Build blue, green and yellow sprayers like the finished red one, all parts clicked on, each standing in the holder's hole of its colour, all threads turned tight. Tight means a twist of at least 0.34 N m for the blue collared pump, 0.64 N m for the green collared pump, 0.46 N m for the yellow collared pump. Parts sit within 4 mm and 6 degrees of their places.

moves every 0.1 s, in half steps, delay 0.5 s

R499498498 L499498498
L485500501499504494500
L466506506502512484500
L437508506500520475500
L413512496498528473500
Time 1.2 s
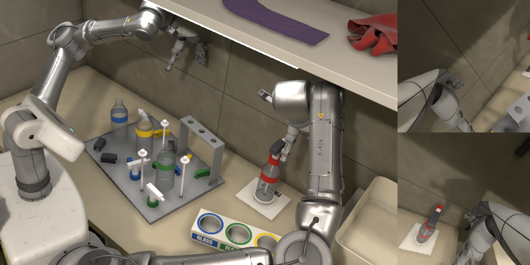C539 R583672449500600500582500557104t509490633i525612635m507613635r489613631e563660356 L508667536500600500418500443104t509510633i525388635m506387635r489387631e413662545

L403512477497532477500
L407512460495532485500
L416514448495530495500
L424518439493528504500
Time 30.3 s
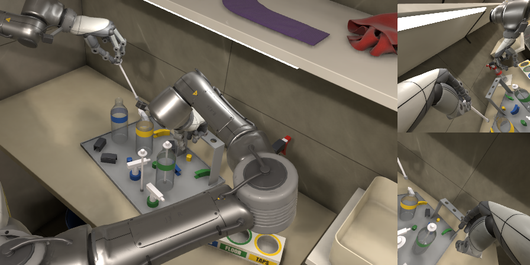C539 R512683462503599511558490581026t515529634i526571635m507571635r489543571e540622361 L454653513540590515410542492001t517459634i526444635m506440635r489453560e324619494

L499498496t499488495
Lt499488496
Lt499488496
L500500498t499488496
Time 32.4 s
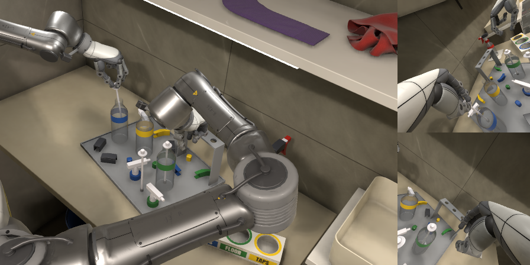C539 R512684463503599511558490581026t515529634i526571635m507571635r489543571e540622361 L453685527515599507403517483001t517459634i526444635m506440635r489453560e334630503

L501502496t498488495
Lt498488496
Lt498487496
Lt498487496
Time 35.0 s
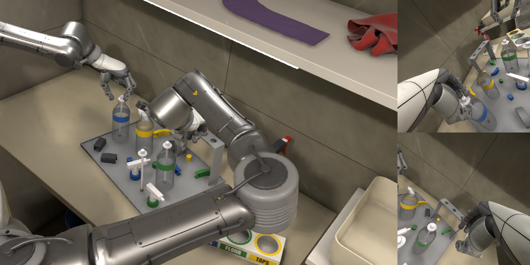C539 R512684462503599511558490581026t515529634i526571635m507571635r489543571e540622361 L455697529508600499402508482029t515471634i525428636m507424635r489456571e340635506

R413500513499486498500 L497476497
R410506514500486498500 Lm500501500
R417514514500484498500
R430518510500486498500
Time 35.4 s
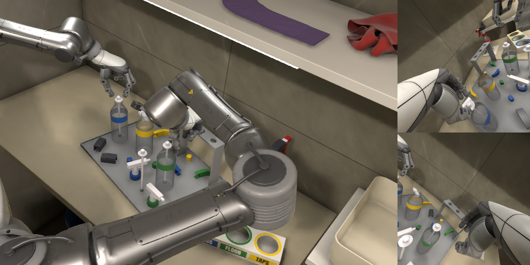C539 R507683463503599511554489584031t515527634i526574635m507574635r489543571e539622363 L455692529508600499402508482027t515470634i525428636m507426636r489456571e340634506

R454522504500490498500
R477522501500494498500
R492514498500496500500
hold
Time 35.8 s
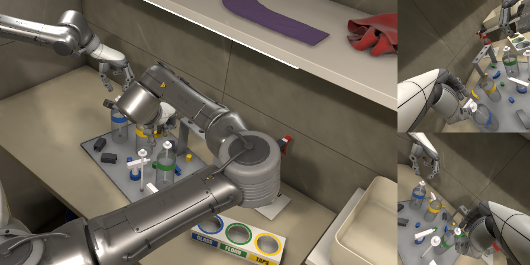C539 R489684467504599510544489589032t515527634i526574635m507574635r489543571e534621373 L454689529508600499402508482026t515470634i525428636m507428635r489456571e339632506

L501498496
hold
hold
hold
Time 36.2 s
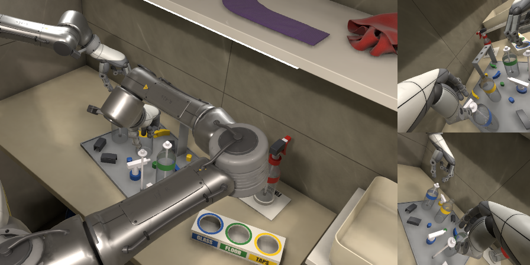C539 R480689468505599510538489592032t515527634i526574635m507574635r489543571e531623380 L454689529508600499402508482026t515470634i525428636m507428635r489456571e340632506

hold
hold
L499496496
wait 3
R499514498500502500500
R500530498
R500536498
R500534498
R500530498
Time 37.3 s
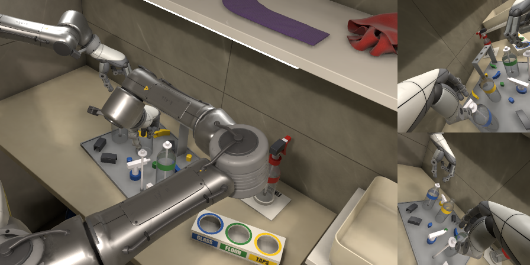C539 R480689468504599510538489592032t515527634i526574635m507574635r489543571e531623380 L454688529508600499402508482026t515470634i525428636m507428635r489456571e339632506

R500524498
R500512498
hold
hold
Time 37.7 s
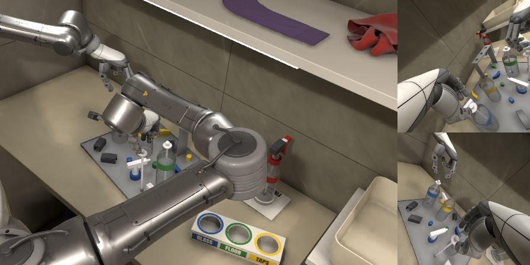C539 R481695469504599510539489592032t515527634i526574635m507574635r489543571e531626381 L454688529508600499402508482026t515470634i525428636m507428635r489456571e340632506

Rt501503500i500496500m500497500
Rt501505500i500495500m500495500
Ri500495500
Rt501504500i500494500m500495500
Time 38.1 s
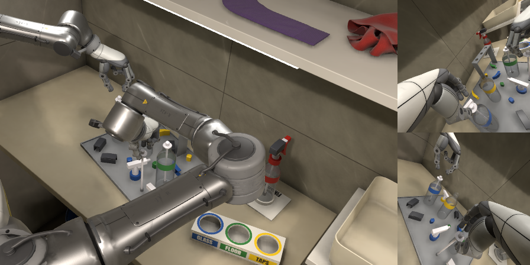C539 R481700469504599510539489592032t515527634i526574635m507574635r489543571e531630382 L454688529508600499402508482026t515470634i525428636m507428635r489456571e340632506

Rt500503500i500495500m500495500
Rt500503500i500494500m500495500
Rt500503500i500494500m500495500
Rt500503500i500494500m500495500
Rt501503500i500494499m500495500
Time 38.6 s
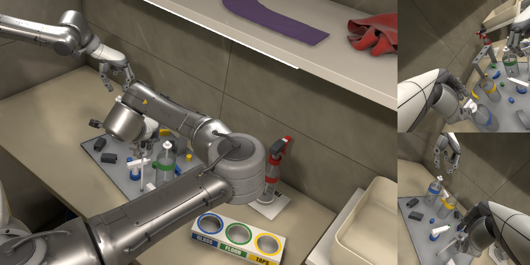C539 R481700469504599510539489592023t515531634i526570636m507570635r489543571e531630382 L454688529508600499402508482026t515470634i525428636m507428635r489456571e339632506

Rt501503500i500494499m500495500
Rt501504500i500499500m500495500
Rm500495500
Ri499499499m500499499
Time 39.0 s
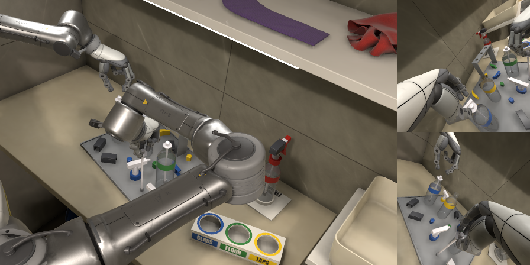C539 R481700469504599510539489592014t516534634i526563636m507564635r489543571e531630382 L454688529508600499402508482026t515470634i525428636m507428635r489456571e340632506

Rt501508497i498495498m500497497r500500498
Rt501513495i498493497m500495496r500500497
Rt501511496i499495498r500500497
Rt501511497i499494499r500500497
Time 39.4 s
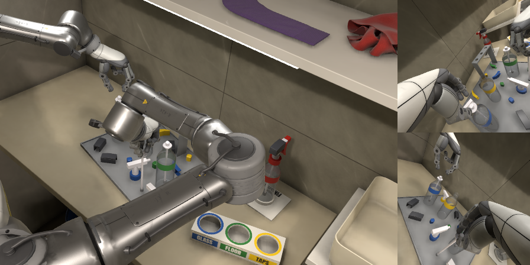C539 R481700469504599510539489592005t516537634i526557635m507559636r489543571e531630382 L454688529508600499402508482026t515470634i525428636m507428635r489456571e340632506

Rt500511497m499494498r500500497
Rt500511496i498494498r500500497
Rt501512496m499493497r500500497
Rt501513496i498494498r500501497
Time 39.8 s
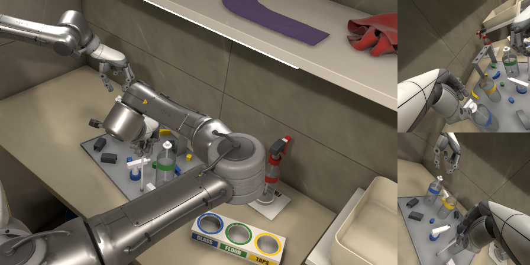C539 R481700469504599510539489592003t517538634i525557635m507558635r489544570e531630382 L454688529508600499402508482026t515470634i525428636m507428635r489456571e340632506

R499486498t501513496m500493497r500501497
R499462498t501514496i499493498r500501497
R499436498t501514496i499493497r500501498
R501418496t501514496
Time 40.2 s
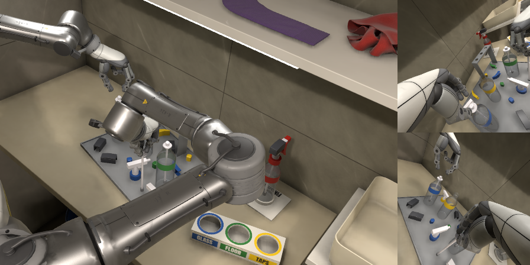C539 R481700469504599510539489592002t517539634i526556636m507558635r489544566e531630382 L454688529508600499402508482026t515470634i525428636m507428635r489456571e340632506

R496410507503500497500t500514495r500502499
R490410526508500494500t500514496
R482412549511500490500t500513496i498494498
R475418564512500491500t500513496
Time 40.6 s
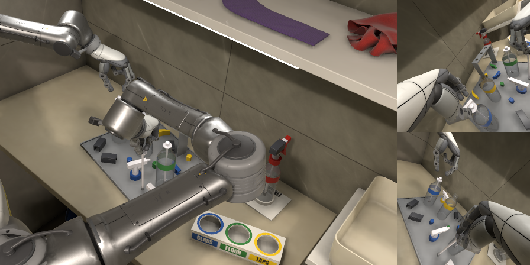C539 R481696469504599510539489592002t517538634i525556636m507558635r489545562e531628382 L454689529508600499402508482026t515470634i525428636m507428635r489456571e340632506

R473422574513500489500t500513495
R472428578515500489500t500513495
R474438578515500489500t500513495
R474448578515500489500t500513495
